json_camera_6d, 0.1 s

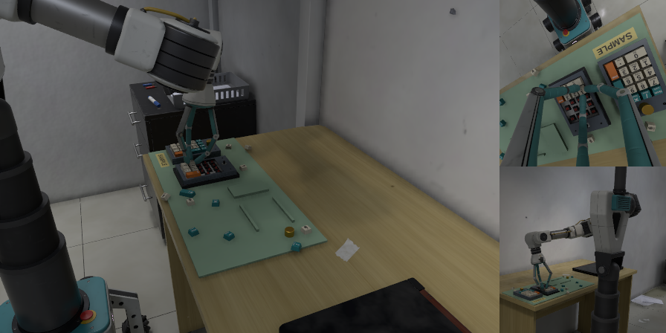R -154 -21 1081, -16 94 29, 56 -15 81, 12, tips 0 -13 199, 9 5 198, -12 7 199. Base. Camera 528, -2 -88 -47
{"arm": {"position": [-0.154, -0.021, 1.081], "rotation": [-0.813, -0.294, 0.503, 0.560, -0.154, 0.814], "gripper": 0.012, "thumb": [0.000, -0.013, 0.199], "index": [0.009, 0.005, 0.198], "middle": [-0.012, 0.007, 0.199]}, "base": [0.000, 0.000, 0.000]}

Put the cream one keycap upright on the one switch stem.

{"arm": {"position": [-0.154, -0.019, 1.082], "rotation": [-0.813, -0.294, 0.503, 0.560, -0.155, 0.814], "gripper": 0.000, "thumb": [0.000, -0.010, 0.198], "index": [0.007, 0.005, 0.197], "middle": [-0.008, 0.003, 0.198]}, "base": [0.000, 0.000, 0.000]}
